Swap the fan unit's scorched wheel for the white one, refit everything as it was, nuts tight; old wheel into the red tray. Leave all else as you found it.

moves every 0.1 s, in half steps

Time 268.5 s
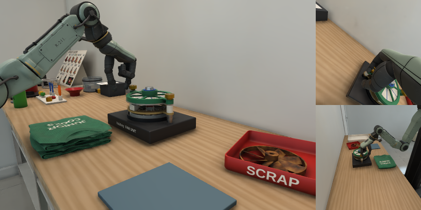C514 R467533457500600500576500565017t519530649i521578649m508554578r486550570e396523382

R525500520i499504500
R533498510i499505500
R537500496i499506501
R535500482i499506501
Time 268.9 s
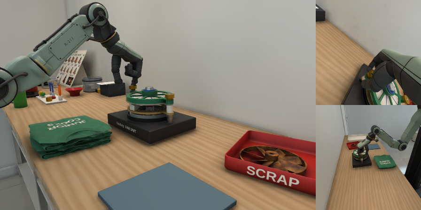C514 R473533459500600500576500565020t519530649i521585650m508554578r486550570e400521386

R527500465
R517500460i498498500
R500500462i499495499
R485500468i500494499
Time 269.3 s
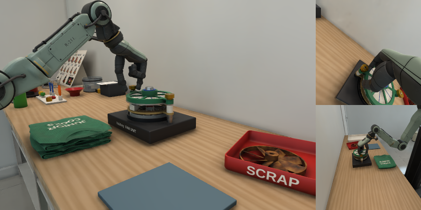C514 R476533451500600500576500564021t519530649i519586650m508554578r486550570e400521382

R473500479i500494499
R467502490i500494499
R466502504i500495499
R468500515i500498500m500500501r500500501
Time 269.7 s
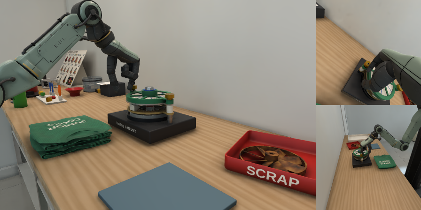C514 R469533450500600501577499564018t519530649i520579649m508553578r486550570e396523379

R476502527
R487502536i499502501
R503500535i499503501m500500501
R514502531i499504501
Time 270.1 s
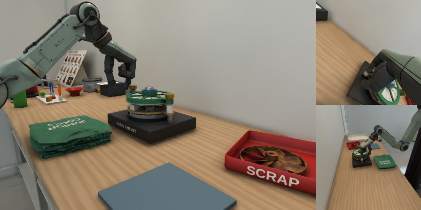C514 R467533457500600500576500565017t519530649i521578649m508553579r486550571e396523382

R525500520i499505501
R534500512i499506501
R546500503i499506500
R551498494i499507500
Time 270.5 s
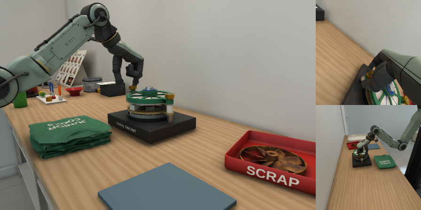C514 R474533460500600500576500565020t519530649i520584650m508553579r486550571e400520386

R535498492
Ri500499500m500500503r500499502
Rm500499506r500498505
Rm500500507r500499506
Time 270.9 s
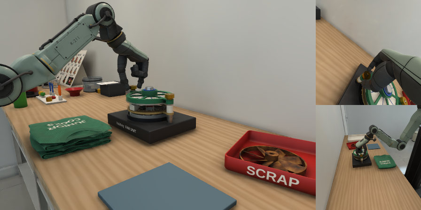C514 R477533459500600500576500565020t519530649i520584650m508553583r487549574e403520386

R500500497m500500506r500499506
R497502478m500499504r500500504
R492502458m500500502
R488500457m500500502r500500501
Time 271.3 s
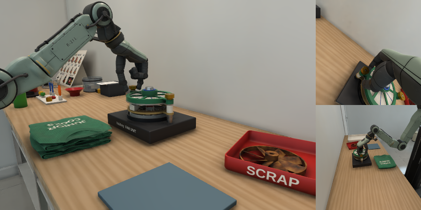C514 R476533453500600500577499564021t519530649i520587650m508552588r486549579e401521384

R483500466t500499500
R475500480i500495500
R469500491i500495500
R465500506i501495500
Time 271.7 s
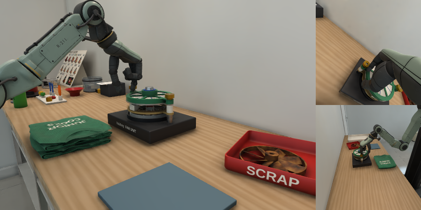C514 R472533449500600500577499564020t519529649i520583650m508552589r487548579e397523380

R466500517
R475502529i500501500
R487502536
R503500535i499504500
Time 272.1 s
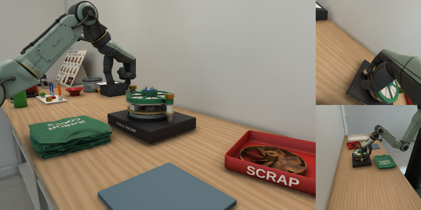C514 R466533455500600500576500565018t519529649i520579650m508552590r487548579e395523381

R515502532i499505500
R527500521i499506500
R533500510i499507501
R537500496i498507501
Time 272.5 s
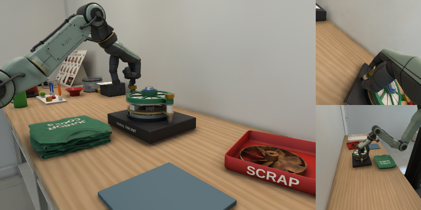C514 R471533460500600500576500565019t519529649i521581649m508552590r487548579e398521385

R538500481i498507501
R529502467
R515500461i499498500
R499498463i499496500
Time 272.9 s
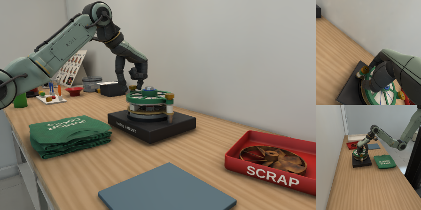C514 R476533454500600500576500565023t519529649i519589650m508552590r487548579e401521383

R485500470i500495500
R476500481i500495499
R470502489i500494499
R466500504i500493499
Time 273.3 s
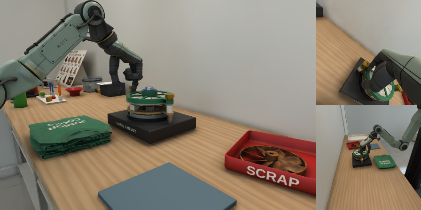C514 R472533448500600500577499564021t519529649i519585650m508552590r487548579e397523380

R465500518i500494499
R472502532i500497500
R486502537
R503502535i499502500
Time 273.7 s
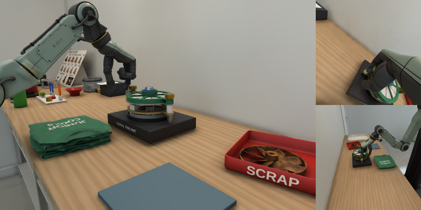C514 R466533454500600500577500564018t519529649i520578649m508552590r487548579e395523381

R515502530i499504500
R525500520
R533500510i498508501
R538500497i498509502
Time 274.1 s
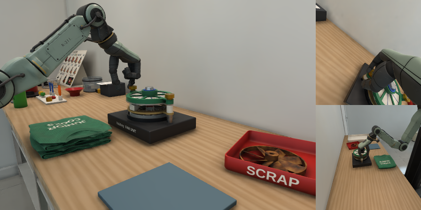C514 R470533460500600500576500565017t519529649i521578649m508552590r487548579e398521385

R538500481i497510502
R531500464i497506501
R518500458
R497500465i499497499
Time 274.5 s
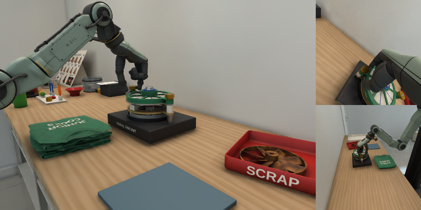C514 R476533453500600500576500565023t519529649i519588651m508552590r487548579e401521383

R484500472i500496499
R476500481i500495499
R470502489i500494499
R466500504i501494499
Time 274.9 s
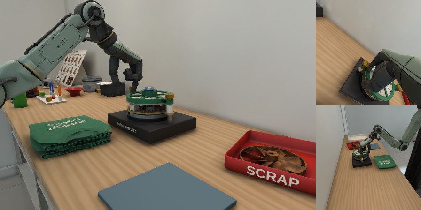C514 R471533448500600500577499564021t519529649i519585650m508552590r487548579e397523379

R465500518i501494499
R472502532i500497500
R486502537i500500501
R503502535i499502501
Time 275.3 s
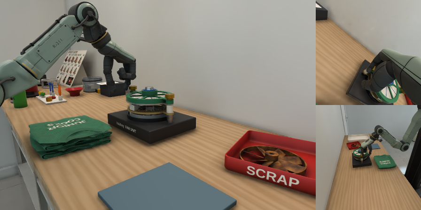C514 R466533455500600500576500565018t519529649i520579650m508552590r487548579e395523381

R515502530i499504501
R525500520i499505501
R534500512i499507501
R546500503i498508501
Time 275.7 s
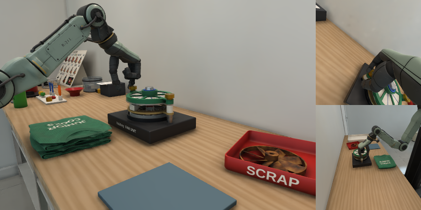C514 R471533460500600500576500565018t519529649i521579650m508552590r487548579e398521385

R554498497i498509501
R537498491i498505500
R511498496i500500499
Ri500498499
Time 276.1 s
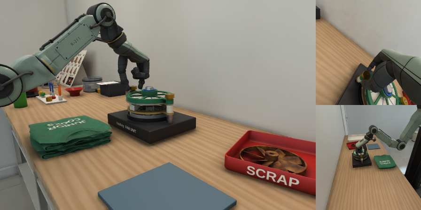C514 R477533459500600500576500565021t519529649i520585650m508552590r487548579e403520386

Ri500497500
hold
Ri500499500
R503500500
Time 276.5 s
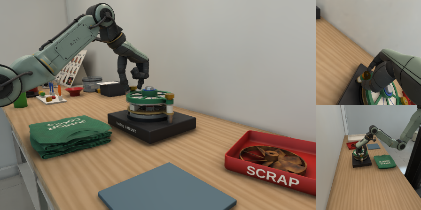C514 R477533459500600500576500565020t519529649i520583650m508552590r487548579e402520386

hold
R500500500
hold
hold
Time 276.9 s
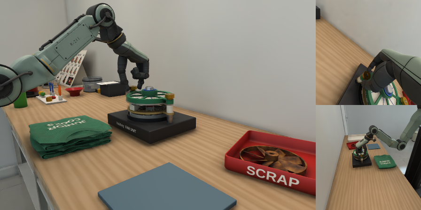C514 R477533459500600500576500565020t519529649i520583650m508552590r487548579e402520386

hold
R496500479
R492500458
R488500457
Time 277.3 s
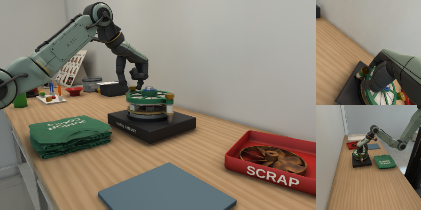C514 R477533453500600500576499564021t519529649i519586650m508552590r487548579e401521384

R482500465
R475500477i500497500
R469502491i500497500
R468500505i500497500
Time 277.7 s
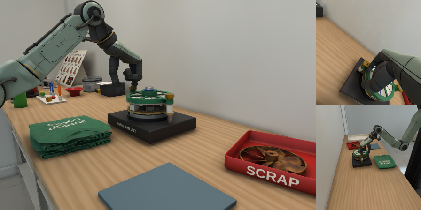C514 R471533449500600500577499564020t519529649i520584650m508552590r487548579e397523379

R469500516
R475502529i500499500
R486502537
R502502540i500504500
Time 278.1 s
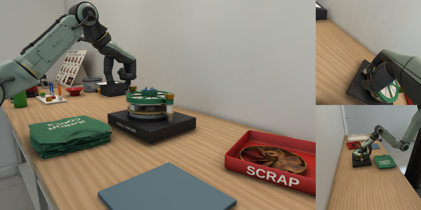C514 R467533453500600500577500564018t519529649i520578650m508552590r487548579e395524381

R514502534i499505500
R525502523i499507501
R536500513i498509501
R549500503i498510501
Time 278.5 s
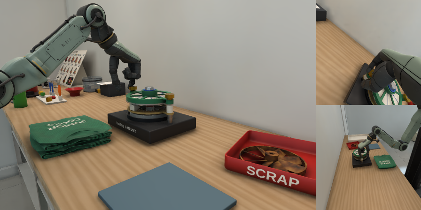C514 R471533460500600500576500565018t519529649i521580649m508552590r487548579e398521385

R555500495i497510501
R539500493i498505501
Ri500499500
Ri500496500
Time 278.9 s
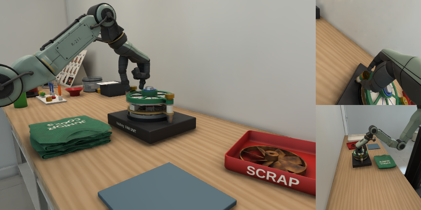C514 R478533458500600500576500565022t519529649i519587650m508552590r487548579e403520386

R496500502
Ri500497500
hold
Rt501503500i501496500
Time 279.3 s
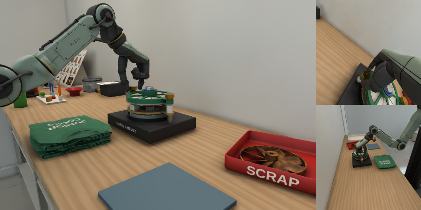C514 R478534459500600500576500565020t519529649i520584650m508552590r487548579e402520386

Rt501505500i501494500
R499500502i501494500
Rt500504500i500494500
Rt500499500i500497500
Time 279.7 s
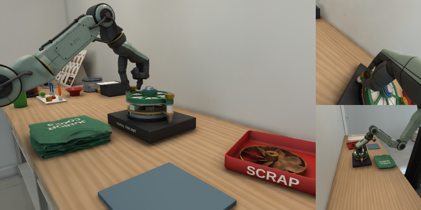C514 R478533459500600500576500565014t519532649i520578651m508552590r487548579e402520386

Rt500503499i500496499m500500499
Rt501508498i501493498m500500496r500500497
Ri501493498r500500496
Rt501509498i501492498m500500496
Rm500500496r500500497
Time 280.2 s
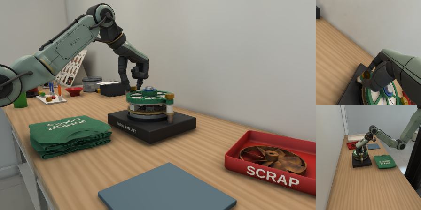C514 R478534459500600500576500565013t519533648i521577650m508553585r487548575e402520386

Rm500500496r500500497
Rm500500496r500500497
Rm500500496r500501497
Rm500500496r500501497
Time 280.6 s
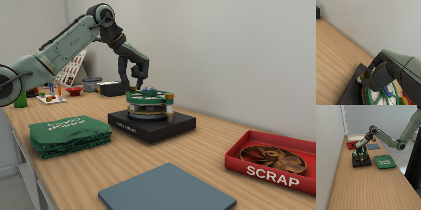C514 R478534459500600500576500565013t519533648i521577650m509553580r487549572e402520386

hold
Rm500501497r500501497
hold
hold
Rr500502499
